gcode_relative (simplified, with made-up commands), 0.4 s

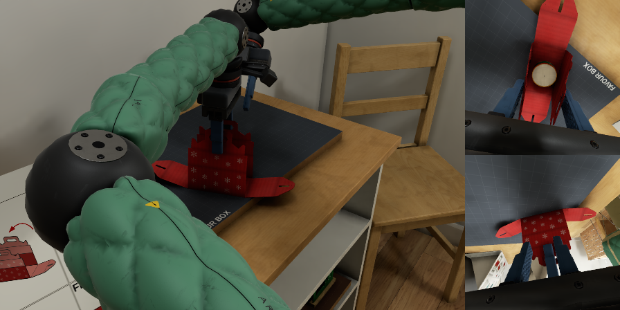R 843 -452 935, -25 65 -72, -93 -36 0, 34. L 796 -338 914, 0 0 -100, -36 93 0, 56. Camera 278 368 1410, 49 -70 -52, -81 -58 1

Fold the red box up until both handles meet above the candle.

T1 G91 G1 X0.0 Y0.2 Z0.0
T2 G91 G1 X-0.5 Y2.8 Z-1.8 A-0.4 B0.3 C0.5 S52.4
